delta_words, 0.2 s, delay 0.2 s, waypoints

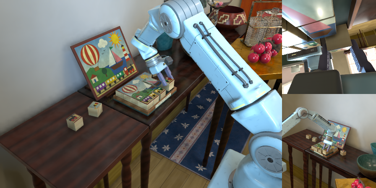R 108 530 856, 49 82 -30, 61 -7 79, 39. Base. Camera 595, 1 57 82, 100 -1 0

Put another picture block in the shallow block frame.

R left 5 down 17 near 1 tipaway 0 close 9 B500500500
